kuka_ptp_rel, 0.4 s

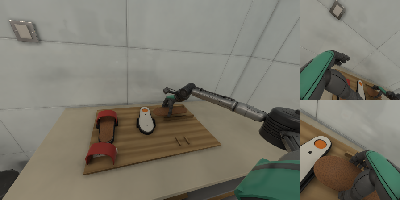R joints 81 78 -75 88 72 -51 37, 586 -471 879, 4 13 -99, 94 -34 -1, 76, tips 15 2 124, 21 92 126, 4 93 126, -13 91 122, -27 90 109. L joints 57 35 -4 101 86 -73 61, 566 155 1194, -3 -97 -23, -100 2 3, 96, tips 15 12 123, 21 -106 124, 4 -106 125, -13 -107 122, -28 -104 102. Torso joints 204. Head -31 21. Camera 158 -49 1277, 72 -49 -49, -51 -85 9

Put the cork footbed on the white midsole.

R: PTP_REL {A1 2.52, A2 -1.72, A3 -2.34, A4 -2.48, A5 13.23, A6 1.81, A7 -21.77}
R: GRIP(60.8)
L: PTP_REL {A1 0.01, A2 0.01, A3 0.00, A4 0.05, A5 -0.01, A6 -0.01, A7 0.05}
